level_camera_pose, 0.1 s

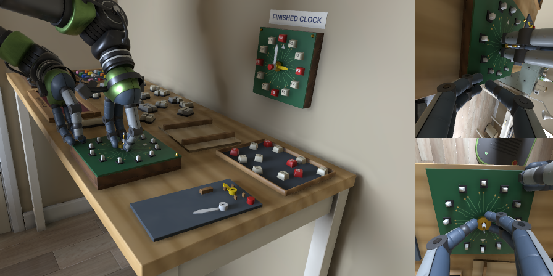R -156 263 617, -1 100 2, -67 -2 74, 13, tips 0 -18 143, 12 10 146, -12 14 145. L -254 258 627, 45 72 -53, 47 -69 -55, 4, tips 0 11 145, 12 -10 147, -12 -10 147. Base. Camera 1129, 2 37 93, 100 -6 0
R461566404499600502433498574013t500500500i500500500m500500500 L436565407545572447547431445004t500500500i500500500m500500500 B500500500

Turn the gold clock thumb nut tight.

R461565405500600501492499600000t500531482i500471484m500475488 L436566406545572447547431445014i500488503m500492503
